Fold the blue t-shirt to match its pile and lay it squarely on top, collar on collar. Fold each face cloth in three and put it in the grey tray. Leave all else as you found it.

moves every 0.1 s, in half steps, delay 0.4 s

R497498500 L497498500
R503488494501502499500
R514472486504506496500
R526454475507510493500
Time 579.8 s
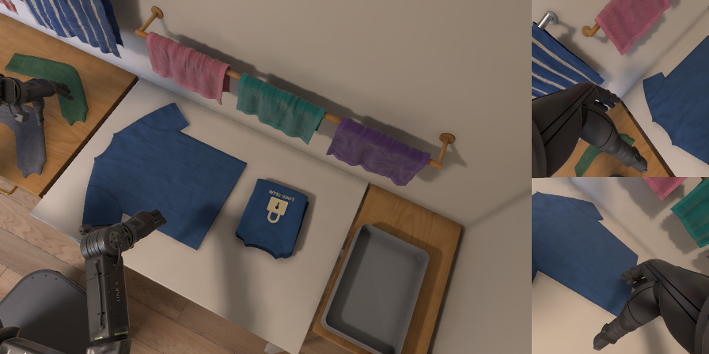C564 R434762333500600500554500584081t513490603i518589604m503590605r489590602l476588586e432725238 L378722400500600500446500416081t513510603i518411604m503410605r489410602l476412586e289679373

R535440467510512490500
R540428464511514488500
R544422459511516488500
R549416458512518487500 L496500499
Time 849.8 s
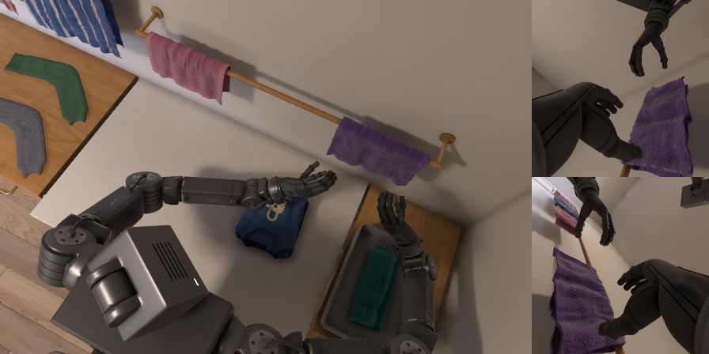C564 R595730348504473596414449490061t513503605i518576606m504576605r489577602l477577591e582717251 L552731366573473562456551574062t513498605i518424605m503424605r490423602l476422591e433751355

hold
R506510503500502500500e496518510 L499514507
R516524507499504501500e492536517 L499530516
R523534511496506502500e491542521 L502542524
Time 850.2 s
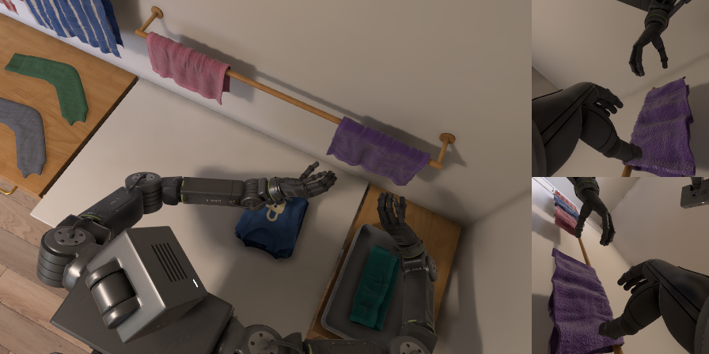C564 R595730348504473596414450489061t513503605i518576606m504576605r489577602l477577591e582717250 L552731365573473562456551574062t513498605i518424605m503424605r490423602l476422591e433751355

R524534512496506502500e489540523 L502542527
R522528515496508502500e492530526 L505536527
R519524515497508503500e492526528 L505530527
R516516518497508503500e494522530 L508522527
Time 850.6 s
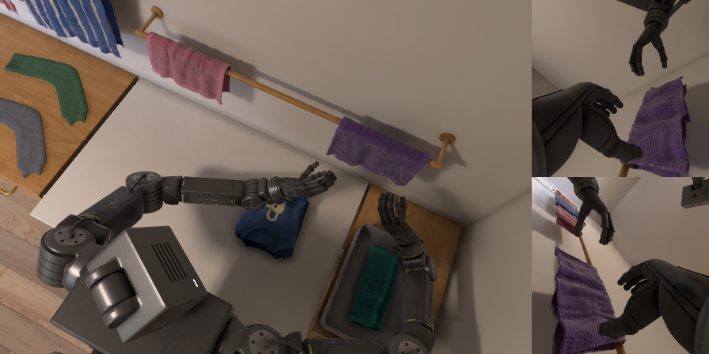C564 R596731348505473596414450490061t513503605i518576606m504576605r489577602l477577591e581720252 L552733367573473562456551574062t513498605i518424605m503424605r490423602l476422591e434750356

R515510522497506503500 L509514528
R513504527 L512506531
R513500532 L513500535
R513496535e484524551 L515496536
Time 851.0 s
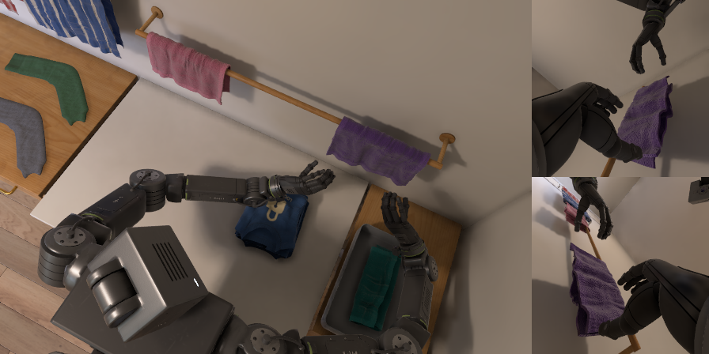C564 R601737351508476597415448494061t513503605i518576606m504576605r489577602l477577591e580725255 L553739371573473562456551574062t513498605i518424605m503424605r490423602l476422591e436749356

R512494537e478536554 L516496535
R509496531499502499500e478536546 L515496531
R506496523e482524536 L512494522
R499494513e492510523 L509494511
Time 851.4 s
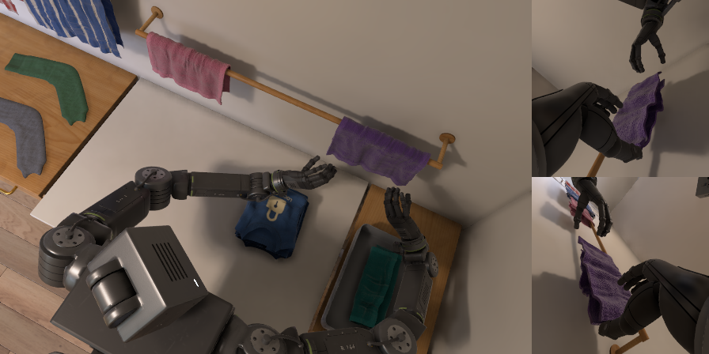C564 R604739355511477597415447498061t513503605i518576606m504576605r489577602l477577591e578728261 L556742377573473562456550574062t513498605i518424605m503424605r490423602l476422591e440746357

R494492506e497500511 L506492500
R487488505e503494500 L507490496
R485484505e506492494 L508486491
R480482506e507490490 L513482490
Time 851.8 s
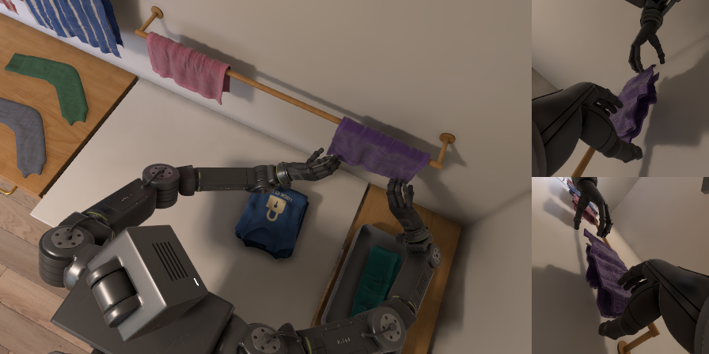C564 R607738361512478597415447498061t513503605i518576606m504576605r489577602l477577591e575733268 L559742383573473562456551574062t513498605i518424605m503424605r490423602l476422591e445742357

R476480508e507488490 L517480488
R473476510e507484487 L518476487
R471474511e510482490 L521474487e525480497
R469472512e511478491 L524472484e527478495
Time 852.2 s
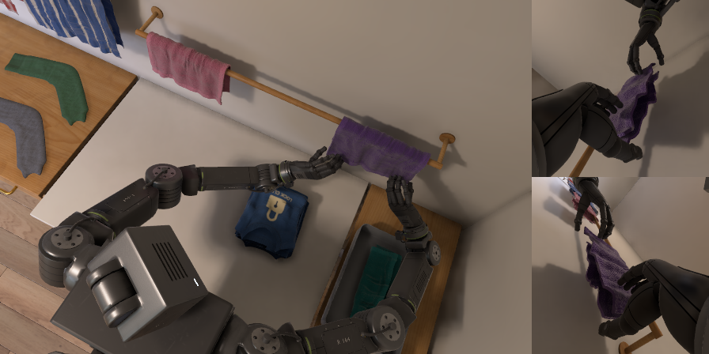C564 R606737363512478597415448498061t513503605i518576606m504576605r489577602l477577591e576732268 L560741383573473562456551574062t513498605i518424605m503424605r490423602l476422591e447741356

R469474512e508478494 L524474484
R477480506e506484497 L515480490
hold
hold
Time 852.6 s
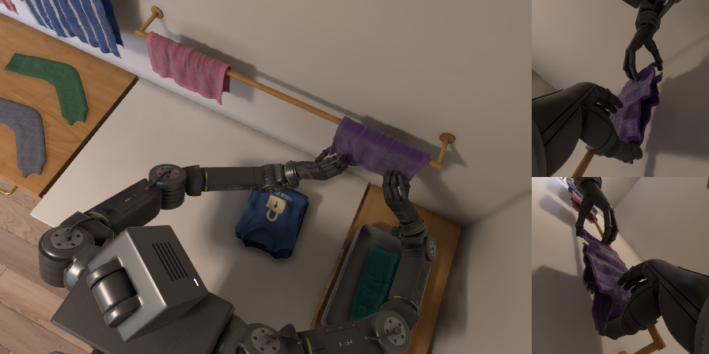C564 R602734365512478597415447499061t513503605i518576606m504576605r489577602l477577591e577730265 L564737381573473562456551574062t513498605i518424605m503424605r490423602l476422591e450739355

hold
hold
L497498497
R496496499
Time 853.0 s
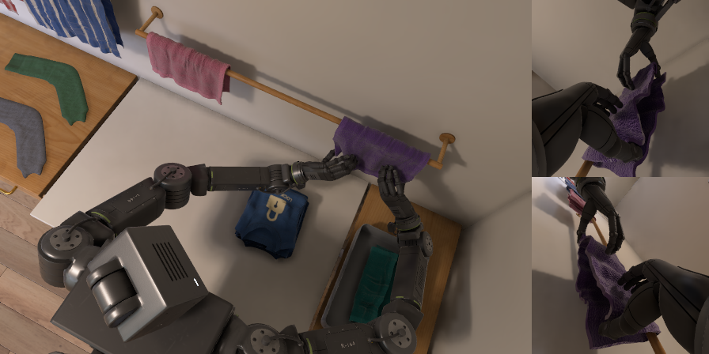C564 R598730366512478597415447499061t513503605i518576606m504576605r489577602l477577591e579727263 L568733379573473562456551574062t513498605i518424605m503424605r490423602l476422591e453737355

hold
hold
R496498499
hold
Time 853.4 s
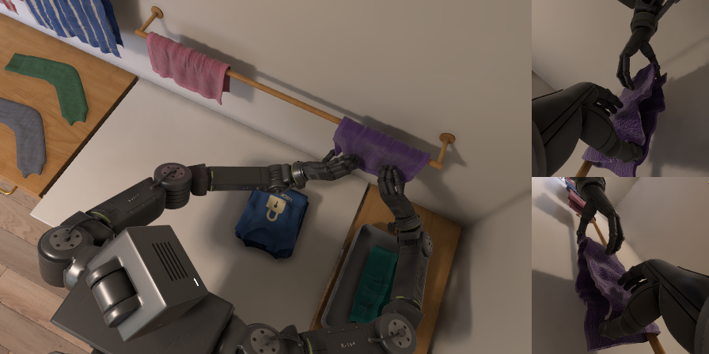C564 R598730366512478597415448498061t513503605i518576606m504576605r489577602l477577591e579726263 L568733379573473562456551574062t513498605i518424605m503424605r490423602l476422591e454737355

hold
hold
Rt500501500i500501500r500497500l500498501 L494498500r500503500l500503501
R497498497t500508500i500498500m500498500r500495500l500496501 Lt500493500i500504500m500502500r500506500l500506501
R499500499t500502500i500499500r500498500l500498501 L494500500t500499500i500502500r500502500l500502501
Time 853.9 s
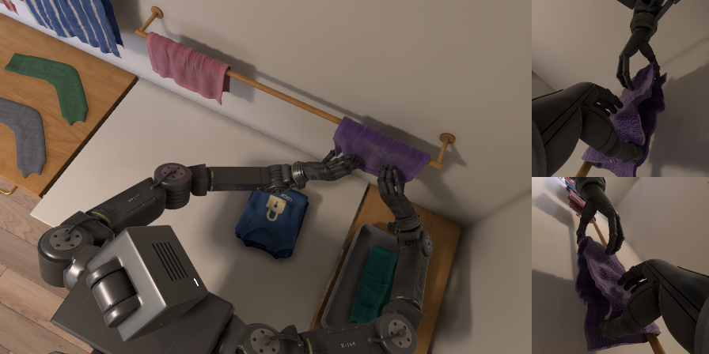C564 R598730366512478597415448498061t513503605i518576606m504576605r489577602l477577591e579726263 L568733379573473562456551574062t513498605i518424605m503424605r490423602l476422591e454737354

R500500497t500504500i500497500m500495500r500495500l500496500 L494500500t500496500i500505500m500505500r500505500l500504500
R500500497t500503500i500496500m500495500 L494500500t500497500i500505500m500505500r500503500
R500500497t500504500i500494500m500495500r500495500l500496500 L493500502i500505500m500505500r500505500l500504500
R500500497t500504500i500496500m500495500r500496500l500497500 Lt500497500i500505500m500505500l500503500
Rt500504500i500496500m500495500r500495500l500496500 L492500500t500496500i500505500m500505500r500505500l500505500
R500500497t500504500i500496500m500495500l500496500 Li500505500m500505500
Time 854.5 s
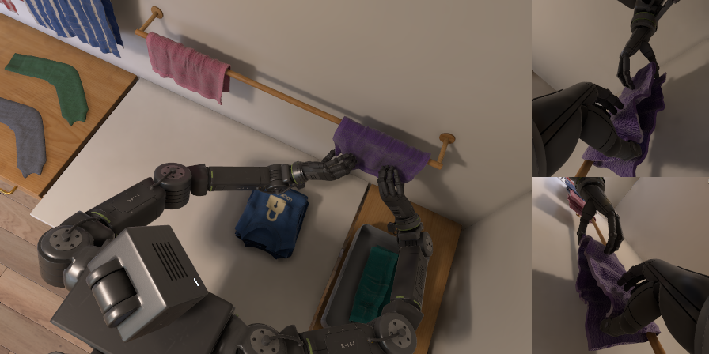C564 R598730366512478597415448498056t513507605i518575606m504575605r489573602l477574592e579727264 L568734380573473562456551574056t513495605i518426605m503426605r490427602l476425592e453737355

Rt500504500i500495500m500495500r500495500l500496500 L494500500t500496500i500505500m500505500r500505500l500504500
R500500497t500504500i500495500m500495500l500496500 L494500500t500496500i500504500m500505500l500503500
Rt500504500i500494500m500495500r500495500l500496500 L494500500t500496500i500505500m500505500r500505500l500505500
R500500497t500504500i500494500l500496500 L494500500t500495500m500504500
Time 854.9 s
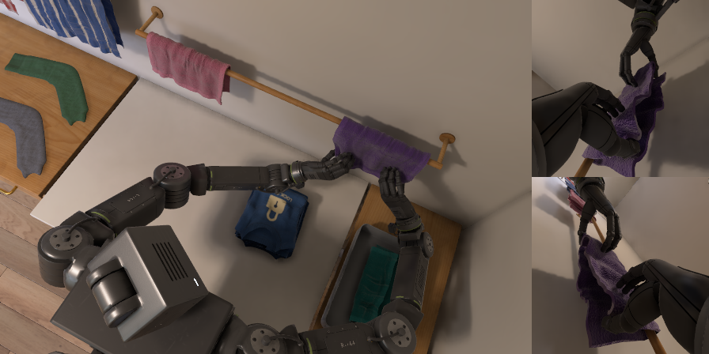C564 R599731366512478597415448498044t513511605i518569606m504567605r489566602l477568592e578727264 L567734380573473562456551574045t513491605i518433605m503433605r490433602l477432592e453737355

Rt500504500i500494500m500495500r500495500l500496500 L494500500t500495500i500505500m500505500r500505500l500505500
R500500497t500504500i500495500l500496500 L494500500t500495500
R500500497t500505500i500494500m500495500r500495500l500495500 L493500502t500494500i500505500m500505500r500505500l500505500
R500500497t500505500 Lt500494500
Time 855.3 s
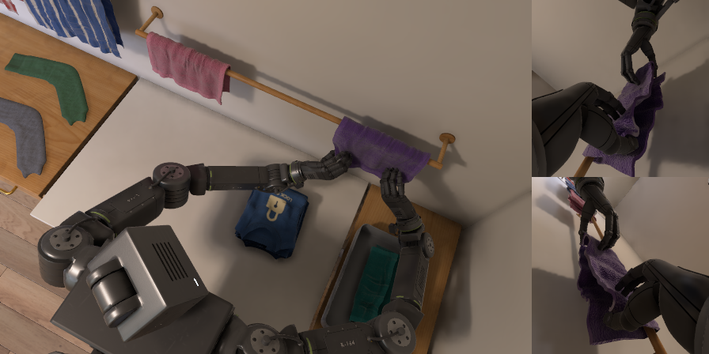C564 R600731366512478597415448498033t513516605i518563606m504561605r489561602l477563592e578727264 L567734380573473562456550574034t513486605i518439605m503439605r490439602l477437592e453737355

Rt500505500i500495500m500495500r500495500l500495500 L494500500t500494500i500505500m500505500r500505500l501505500
R498500496t500505500r500497500 L494500500t500494500
Rt500507498i500494498m500498499r500495500l500494500 L493500499t500492498i500504499m500502499r500506500l500505500
R500500497t502519493i499488496m500495498r500493500l500493500 L492500500t502480493i499511497m500506498r500507500l500506500
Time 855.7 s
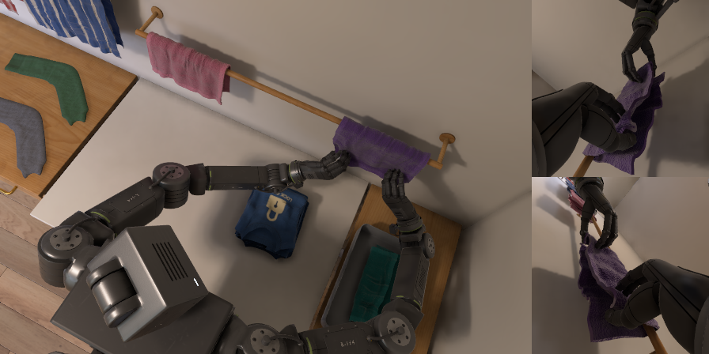C564 R600732366512478597415448498022t513521605i518556606m504556605r489556602l477558592e578727264 L567735381573473562456550574023t513480605i518444605m503444605r490444602l476443592e452737355

R500500497t503528486i499483493m500492496l500494500 Lt503471486i499517493m500509496l500506500
Rt503524487i499486494m500492497 L493500502t503474486i499516493
R500500497t503522489r500498500 Lm501508497r500502500
Rl500499500
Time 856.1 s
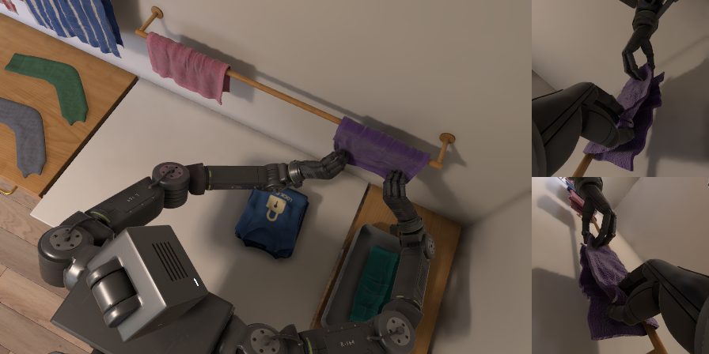C564 R601732365512478597415448498011t513527604i518550605m504551605r489551602l477552592e578727265 L566735381573473562456550574011t513473605i518449605m503449605r490449602l477448592e452737355

Rt504522489i502484494m500494498r500498500l500498500 Lt504476487i500517493m501509497r500502500l500501500
Rt504522488i502483493m500493497r500498500
Rm501492497r500498500l500498500 Lm500510496l500501500
Rt505523487i502482492m501492497r500498500l500498500 Lt502476487i493514494r500502500l500502500
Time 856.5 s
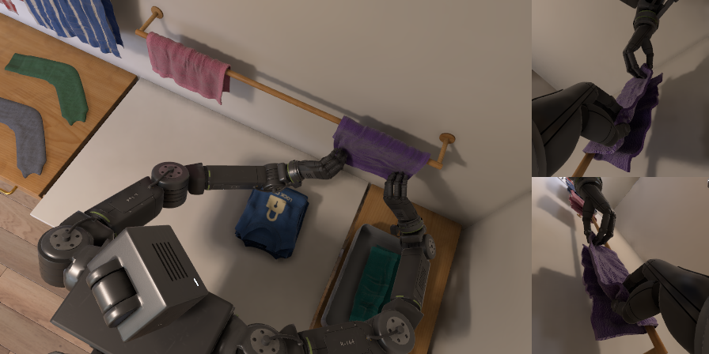C564 R601733365512478597415448498000t512536601i515546604m504547604r489545602l477546592e578727265 L566736381574473562456551574002t512466602i517451605m503451604r490455602l477454592e452737356

hold
Rt502524487m500493497 Lt502476487
Ri499482492r500499500 Li492514494m501511496r500501499l500501500
Lt502476487
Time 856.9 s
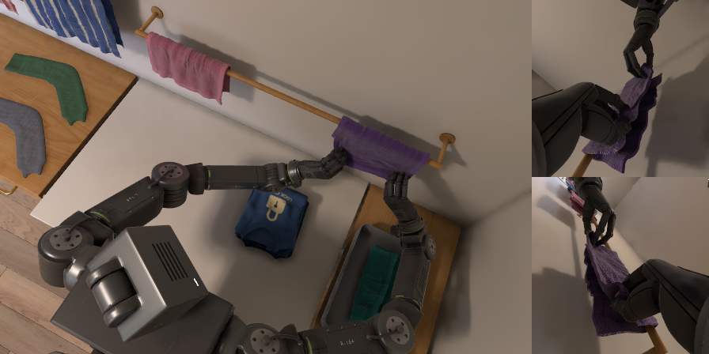C564 R601733365512478597415448498000t513536602i516547605m503547604r489543602l477545592e578727265 L566736381574473562456551574000t515464602i525454604m504451605r490456603l477455592e452737356

Ri499481492m501492497l500499500 Li494516493m501511495r500501500
Rr500499500 Lt504476487i497519492r500501500
Rt503525486 Lt505475487l500501500
Ri498481491m500492496r500498500l501499500
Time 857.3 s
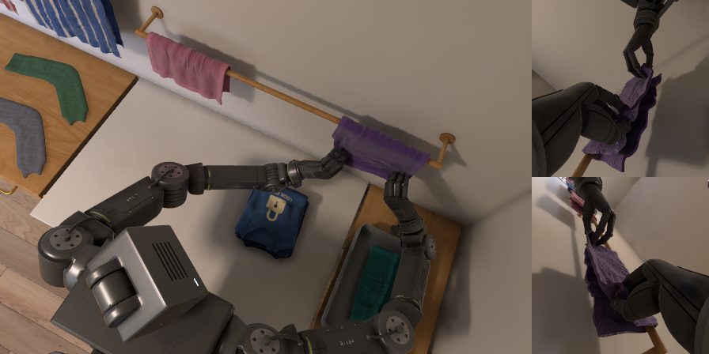C564 R601733365512478597415448498000t514537602i517547605m503546604r489541602l476543592e578727265 L566736381573473562456551574000t514464602i523453605m503451606r490458603l477456592e452737356

Lt505475486m501512494r500502500
Lt505475486i501521491
hold
Rl500499500
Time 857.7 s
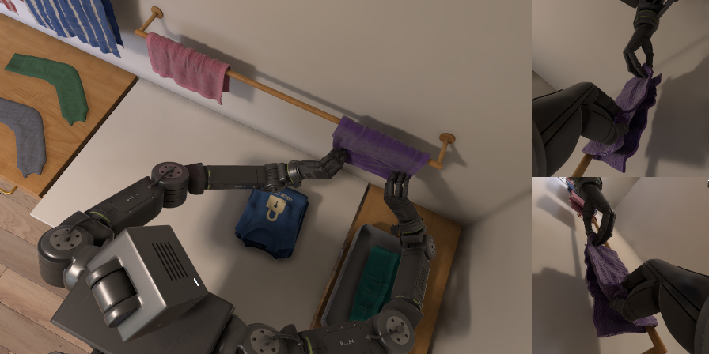C564 R601733365512478597415448498000t514536603i518546606m504545605r489541603l476542592e578727265 L566736381573473562456550574000t511464602i515451606m503451606r489458602l477457592e452737356

Lt505474486e506492503
Rt503526485 Ll500501500e509476508
Le516458515
L496498499m502513494e522448515
Li500522491e523444511
Le528444505
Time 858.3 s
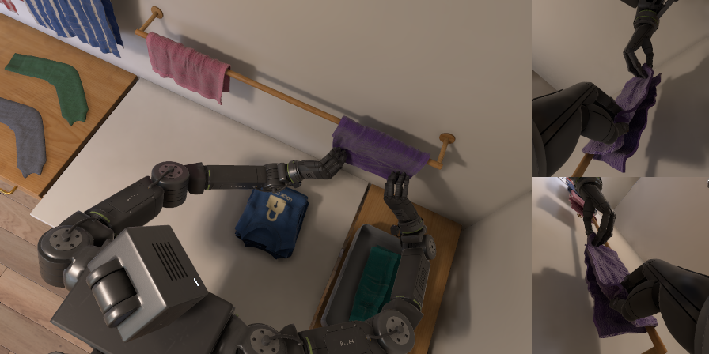C564 R601733365512478597415448498000t514536603i518546606m503545605r489539603l477541592e578727265 L565736381573473562456551574000t511464603i516451606m502451607r489459603l476458592e452737356

Lt505474485r500502499e531440499
Lt504473485m502513494e532446495
Le539448488
R496496496500500503500 L496498499496500499500e535458484
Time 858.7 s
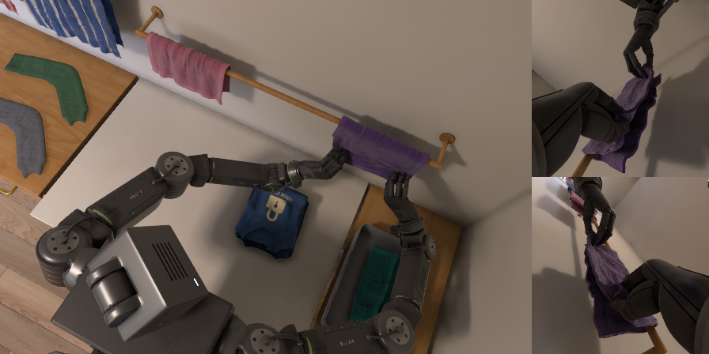C564 R601733365512478597415448498000t514536603i518546606m503545605r489539603l477540592e578727265 L566736381574473562456551574000t512464603i517451606m502451607r489459603l476459592e454729358

R491496492500504508500 L493494493489506495500e518478490
R487494485499506516500 L490490487479510491500l500501500e500502500
R485492480500508520500 L488488483473514488500e486518506
R484490479499508521500 L487486482469514486500e485522507
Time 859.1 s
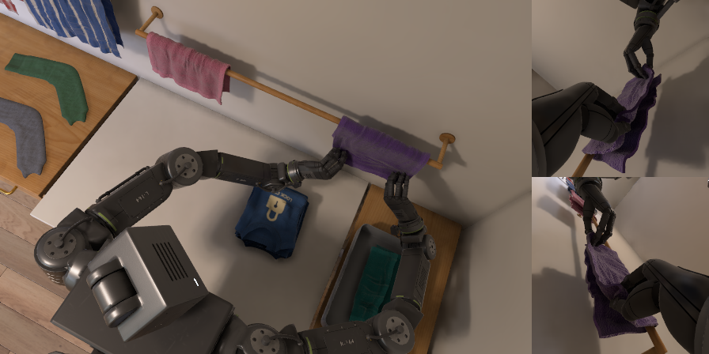C564 R601733365512478597415448498000t514536603i518546606m503545605r489539603l477540592e578727265 L565736381574473562456551574000t513464603i520452606m504451607r489461602l476459592e459719358

R484490479499508521500 L487486482469516486500e482524507
R485490480499508521500i498481491 L487484482470516485500e483524506
R485488480500508523500e504490467 L487484482470516485500e482526505
R485486480500510523500 L487482482470516485500e483526503
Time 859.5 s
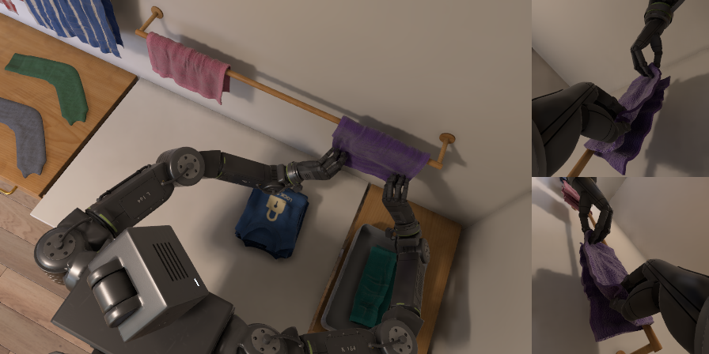C564 R600732363517479596420440501000t514536603i518546606m503545605r489539603l477540592e579727260 L565735379576476561464562570000t513464603i520452606m504451607r489461602l476460592e460717358

R484484479499510521500 L487482482470516485500e482526502
R484484479499508521500m501492496 L487480482471516486500e484528502
R484482479499508521500 L487480482471516486500e484528502
R487482479499508521500i498481491 L485480480470516485500e487528499
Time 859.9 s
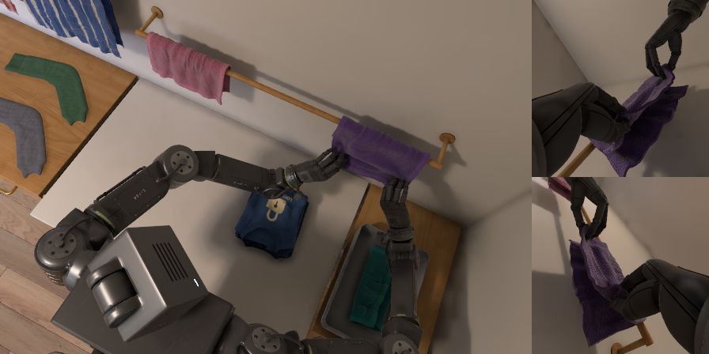C564 R598731360525483595429430506000t514536603i518546606m503545605r489539603l477540592e579727253 L563732376580481557475577559000t513464603i520453606m505451607r489461602l476460592e457721360

R485482480499508521500 L487478482470516485500e490522499
R485480480500508520500 L487476482471516484500m499514493e491516497
R485480480500508520500 L487478482470516485500e496510499
R485480480499508521500 L487478482470516485500e497504500
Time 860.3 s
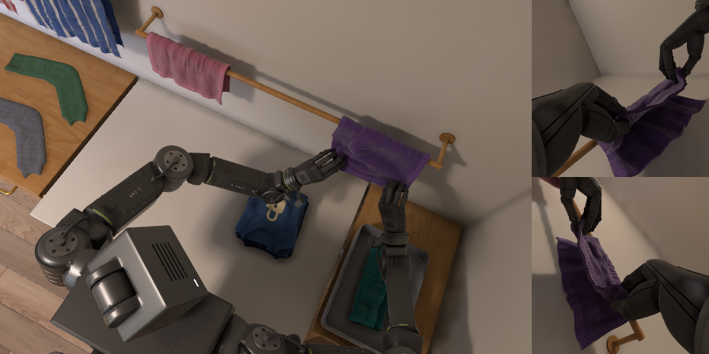C564 R596728356532487594440421510000t514536603i518545606m504545605r489539603l477540592e580724246 L562729373584484553487588546000t512464603i520453606m505450607r489461602l476460592e453725361

R487480479500510523500 L485478480470516485500e499498501
R487478479499508524500 L485476480471514486500i496520491e497496503
R488476478495502526500 L485474480473508496500
R488472478489496529500 L487472479475502503500
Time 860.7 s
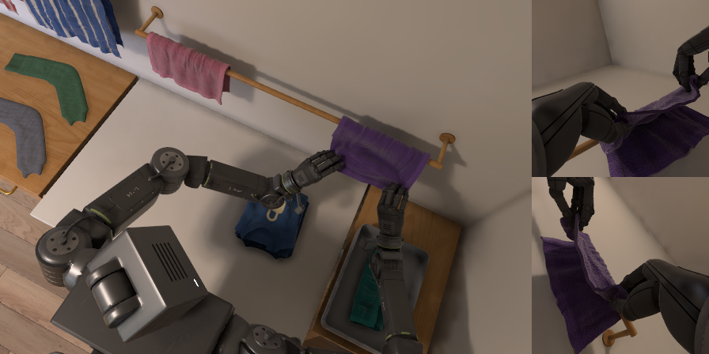C564 R594725353538492592450414513000t514536603i519545606m505545605r489539603l477540592e580721241 L560726370587486547499595530000t511463603i520453606m501451607r489461602l476460592e451728361

R488470478486492531500 L487470479478498509500
R487468476485492533500 L485466478476498510500
R488464478484492534500 L487464476478498512500
R488462478484492534500 L485464478478498512500
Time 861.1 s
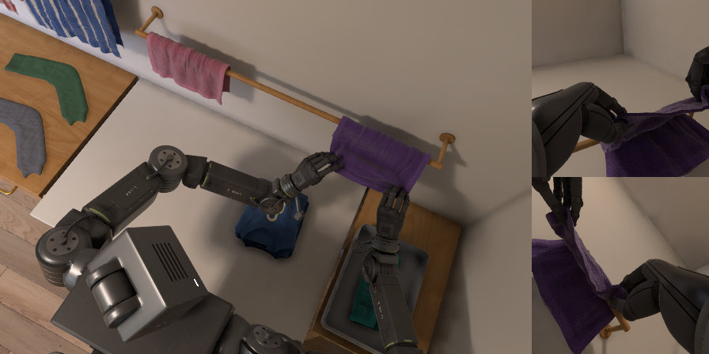C564 R593723350542499591463409516000t514536603i519545606m505545605r489539603l477540592e580718236 L559723367589488543506599515000t510463603i519454606m500451607r489461602l476460592e450728362

R488460478485490533500 L485464478478498512500
R488462478485490533500 L485462478476498510500e495484509
R488460478485490533500 L485462478476500510500
R488460478484492534500 L487462476476500510500r500501500
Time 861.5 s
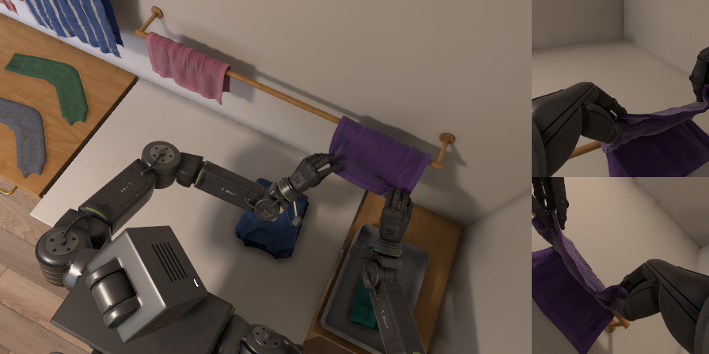C564 R591718346537515592480405523000t514536603i519545606m505545605r489539603l477540592e579709230 L557718363589500545500600500000t510464603i519454606m500451607r489461602l476460592e446727364

R490460479484492534500 L487462479478498512500m504514494
R490462479485492533500 L487462479478498512500
R491462480485492533500 L488464480478498512500
R491464483486492531500 L490466482478498512500
